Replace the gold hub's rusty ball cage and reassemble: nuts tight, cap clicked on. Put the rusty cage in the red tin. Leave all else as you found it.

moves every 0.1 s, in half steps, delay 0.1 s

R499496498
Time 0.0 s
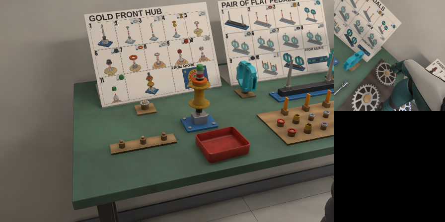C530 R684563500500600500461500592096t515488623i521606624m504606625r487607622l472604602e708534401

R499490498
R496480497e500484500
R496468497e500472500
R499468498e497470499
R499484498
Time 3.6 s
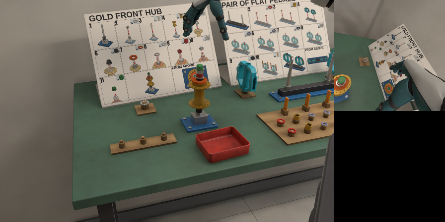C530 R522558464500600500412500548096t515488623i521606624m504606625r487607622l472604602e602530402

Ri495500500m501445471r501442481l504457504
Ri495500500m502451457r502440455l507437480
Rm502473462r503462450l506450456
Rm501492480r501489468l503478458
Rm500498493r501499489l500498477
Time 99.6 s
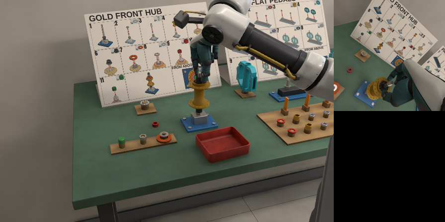C530 R517577437498600500478499598015t515526624i515568625m506543574r490540566l479539559e588562375

R497500495498608496500
R497498495501588497500
R500496496501562497500
R500496496499532498500
hold
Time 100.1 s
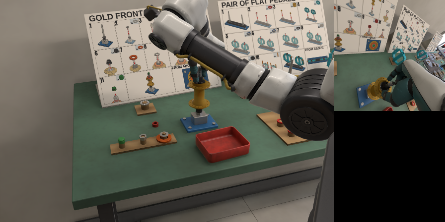C530 R516577437500600501554500584015t515526624i515568625m506544574r490540566l478539559e559562367

R502498495499502498500
hold
Rt499505500i500495500
R499496498t499509500
Rt500504500i501495500
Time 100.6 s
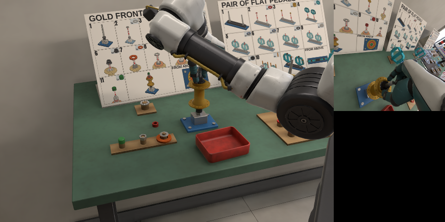C530 R516577437500600500556500583012t515528624i515566625m506544574r490540566l478539559e558562367

Rt500503500i500495500
Rt500498500i500495500
Rt500503499i500497499r500500499
R501496497500498500500t501509497i501493497m500500497r500500497l501501498
R500496496500490500500t502512497i502490496
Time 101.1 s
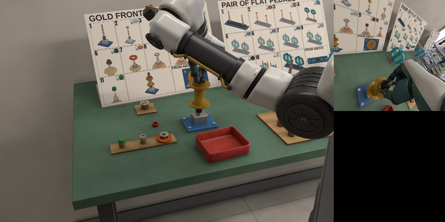C530 R516577437500600500555500583007t515531624i515561626m506544574r490540566l478539559e558561367

R501496497500476500500t501511497m500500497r500500497l501501497
R501496497500452500500t501511497i502490496m500500497r500500497
R501496497500426500500t501511497i502489497m500500497l500500498
R502496499501406502500m500500497r500500497l500500498
R502496499501394502500t501512497m500500497l500500498
